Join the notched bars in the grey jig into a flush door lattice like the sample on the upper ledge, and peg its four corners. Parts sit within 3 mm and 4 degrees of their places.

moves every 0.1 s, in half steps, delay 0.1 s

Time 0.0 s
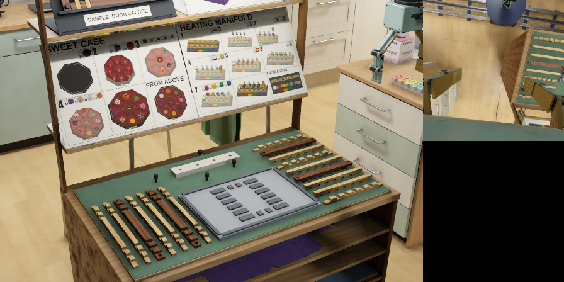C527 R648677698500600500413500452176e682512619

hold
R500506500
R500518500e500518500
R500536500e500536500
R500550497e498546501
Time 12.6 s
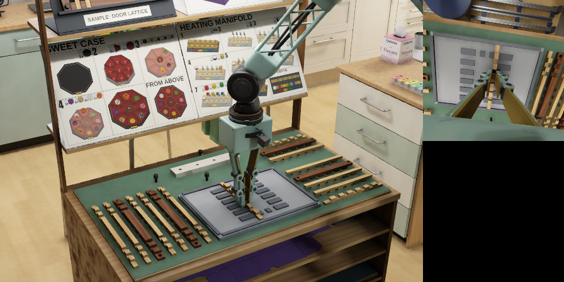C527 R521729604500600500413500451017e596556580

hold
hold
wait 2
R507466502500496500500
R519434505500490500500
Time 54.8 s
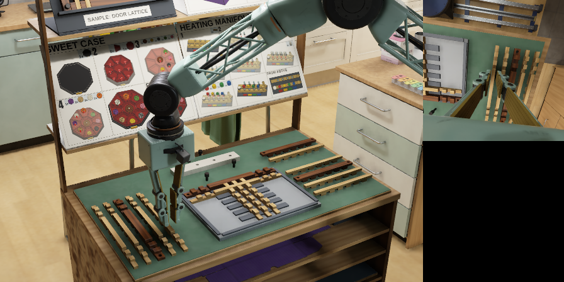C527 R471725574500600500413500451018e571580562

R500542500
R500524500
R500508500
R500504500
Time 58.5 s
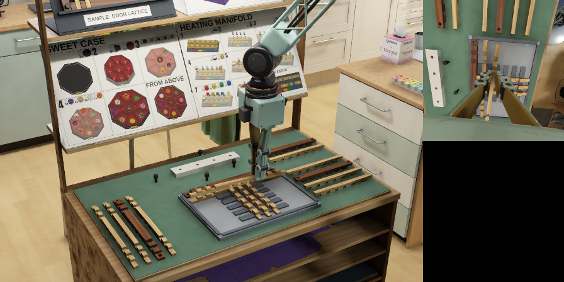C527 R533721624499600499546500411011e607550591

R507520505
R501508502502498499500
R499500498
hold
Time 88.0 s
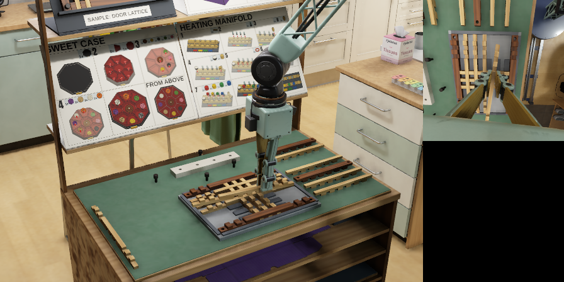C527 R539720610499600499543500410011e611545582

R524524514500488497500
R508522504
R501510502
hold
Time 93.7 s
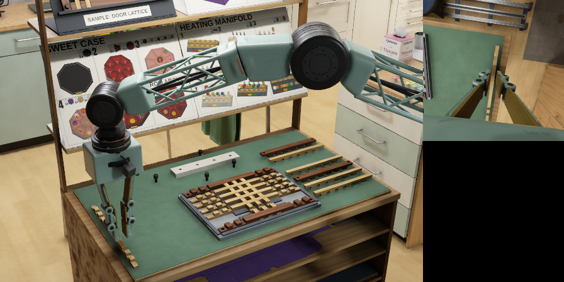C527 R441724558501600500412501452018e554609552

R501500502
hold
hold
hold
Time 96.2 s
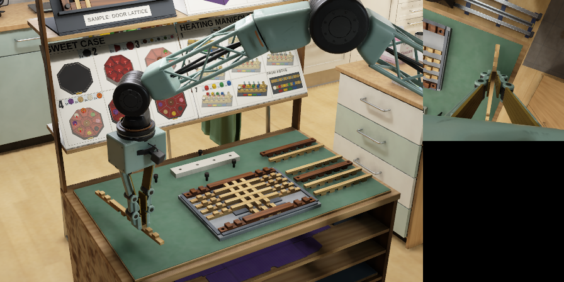C527 R458719566498600500428498431011e567586557

R590500540501462494500
R589498538501464494500
R589498538501462494500
R590500540502462496500
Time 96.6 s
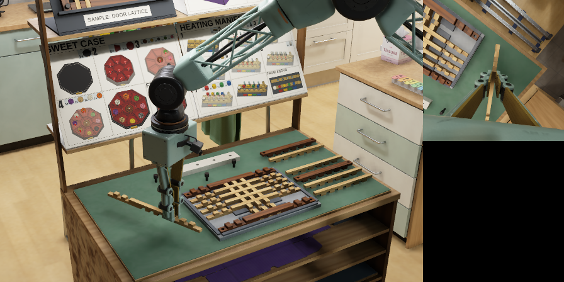C527 R477719574498600500450499413011e578571562

R587500540502462496500
R587500540502464496500
R587498540501464494500
R589498538499462496500
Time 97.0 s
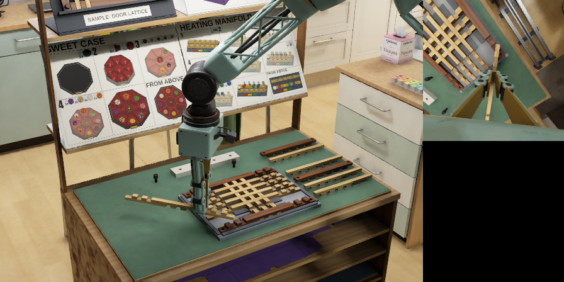C527 R496719583498600500476500403011e588561566

R587500540500462497500
R589500538500462497500
R589500538502464496500
R587498540502464496500
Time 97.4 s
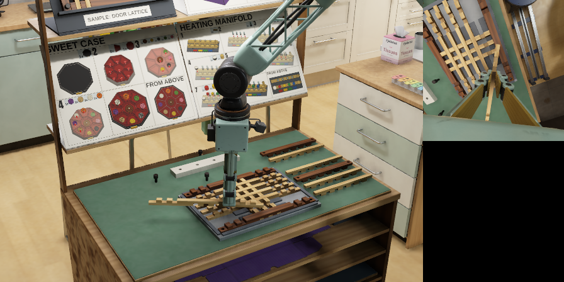C527 R515719591498600500504500400011e598552571

R588500541502462496500
R588500541502462496500
R587500540502462496500
R586500538502464496500
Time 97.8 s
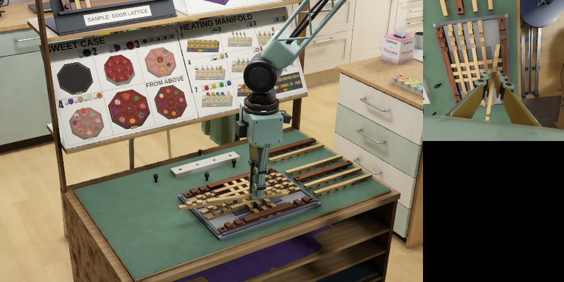C527 R533719599498600500532501405011e608545576

R581502535500468497500
R556514524500478497500
R527524511502488496500
R508522504
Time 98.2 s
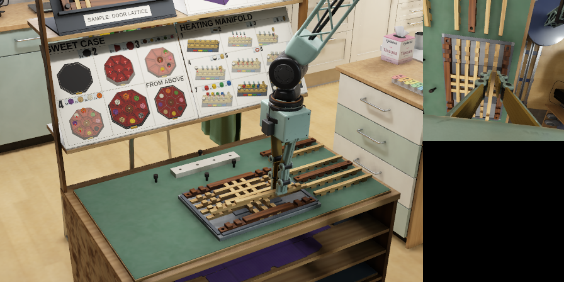C527 R546722605498600499548500412011e613542580

hold
R498502501500500500500
hold
hold
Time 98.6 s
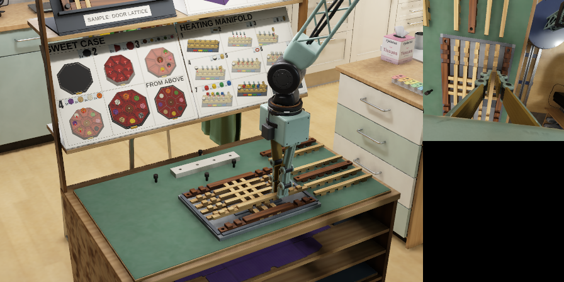C527 R546723605500600500549500413011e611544580

hold
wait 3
R499504498
R499508498
R499514498
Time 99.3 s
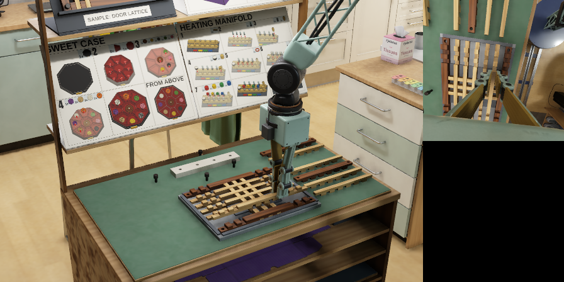C527 R546724605500600500548500413011e611544581

R500518500
R500518500
R500516500
R500510500
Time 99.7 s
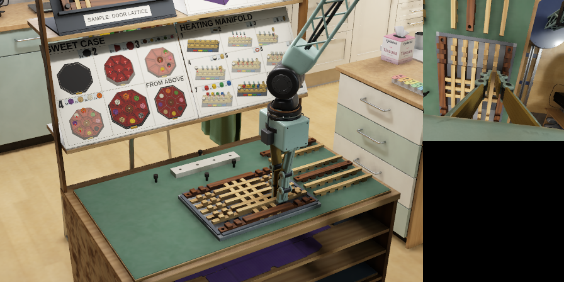C527 R546728605500600500548500413011e608546581

R500506500
hold
hold
R500504500500500500510
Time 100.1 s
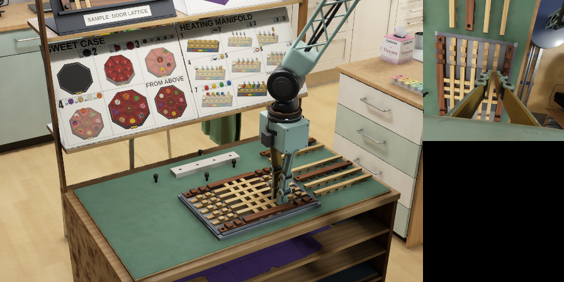C527 R546728605500600500548500413011e608546581

R500504500500500500507
hold
hold
hold
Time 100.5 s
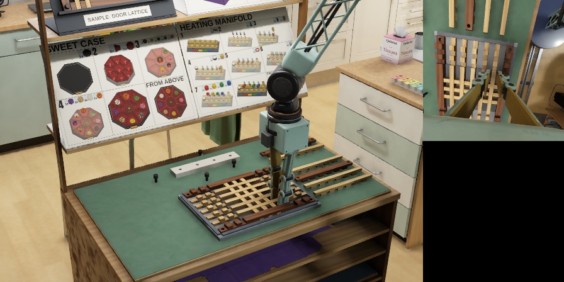C527 R546729605500600500548500413018e608546581

R500500500
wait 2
R509464505
R523434512
R554440528
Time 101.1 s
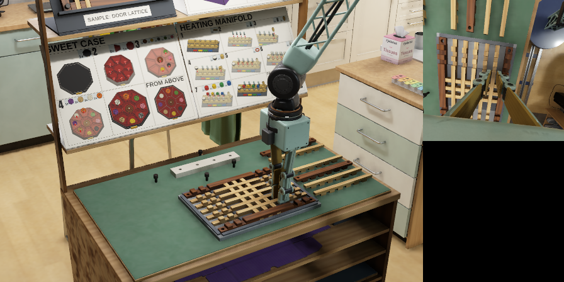C527 R548722606499600500548501413018e614542580

R581478542
R598496549
R599494551500500497504
R599496551
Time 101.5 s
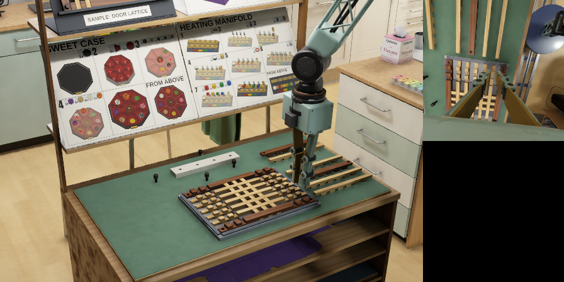C527 R566718615498600500549501413018e626536586

R599498551
R600496549
R596498550
R595502549
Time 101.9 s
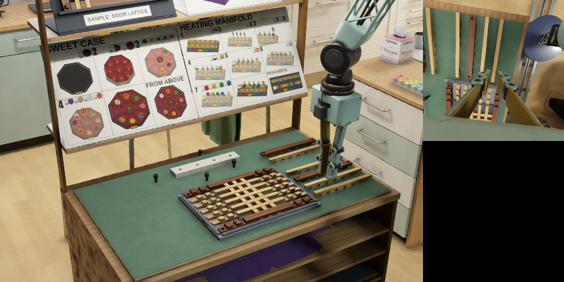C527 R587718626498600499549500413022e638531592

R587508545
R558520530502498496500
R527528514
R507524502
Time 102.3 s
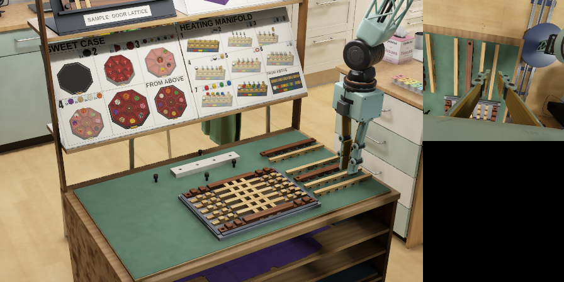C527 R600721633498600499549500413022e642532598

R502510499
R500502500
hold
hold
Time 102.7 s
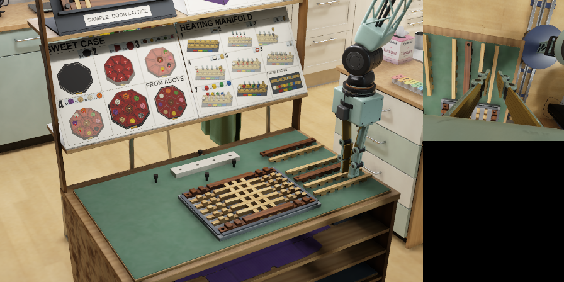C527 R600723633500600500549500413022e641533599

hold
R500522500500502500500
R500540500
R498540501
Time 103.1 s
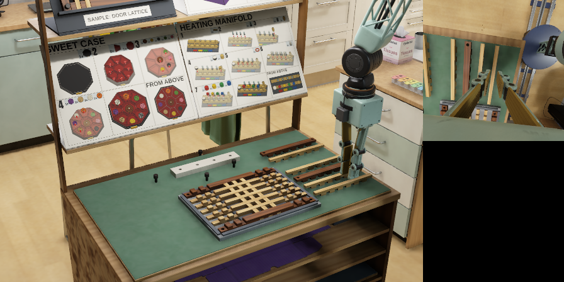C527 R600727633500600500549500413022e638535601

R502524499
R500510500
R500504500
hold
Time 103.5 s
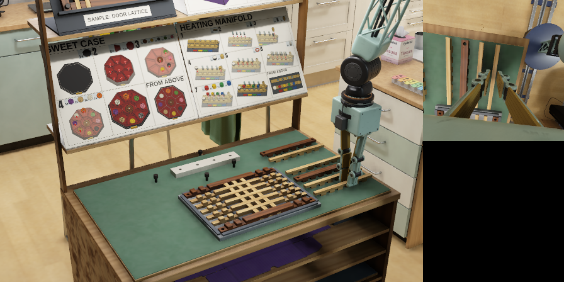C527 R600730633500600500549500413022e635537603

R500500500500500500478
hold
hold
hold
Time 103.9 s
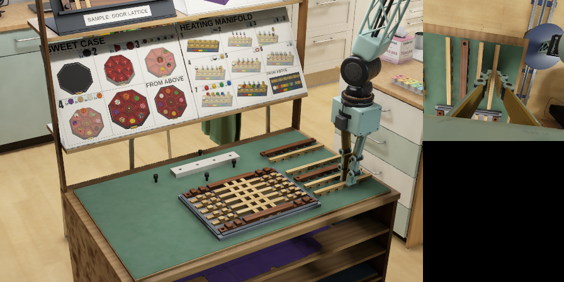C527 R600730633500600500549500413011e635537603

hold
hold
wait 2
R499460498500502500500
R492424496500504500500
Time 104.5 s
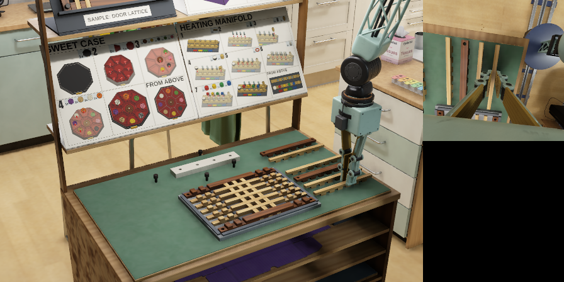C527 R599728633500600500548500412011e637535602

R466428484500516500500
R431466476499530498500
R415492469497536497500
R415498466500538500500
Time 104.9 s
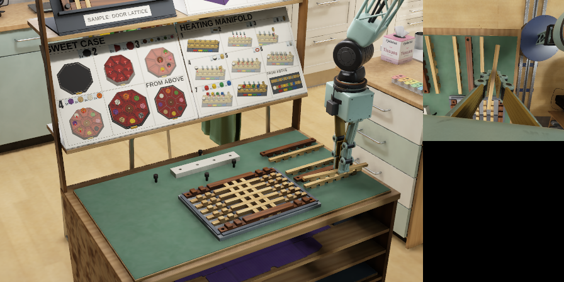C527 R588718628502600500531500405011e637532593

R417502465500538503500
R417502465499538506500
R416500468498536504500
R418502467498536504500
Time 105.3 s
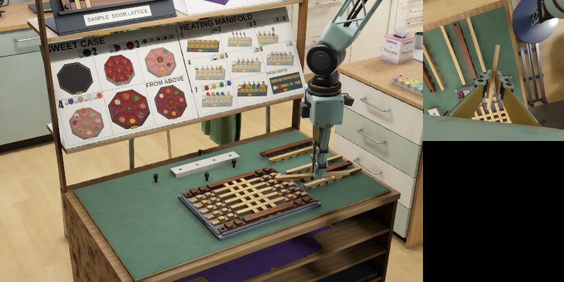C527 R571718621502600501504501400011e627536588

R416502468498538504500
R418502467498538504500
R415502466498538504500
R415500466498538504500
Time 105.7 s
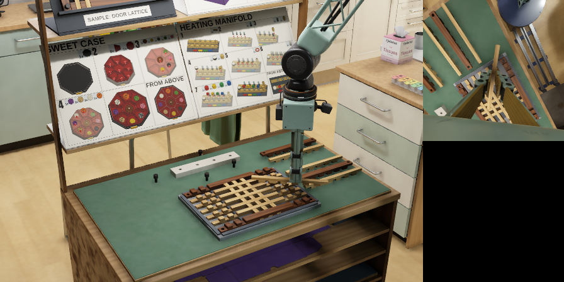C527 R553718614502600500476501403011e618540584

R416500468499538506500
R418502467499538506500
R418502467500536503500
R418502467500536503500
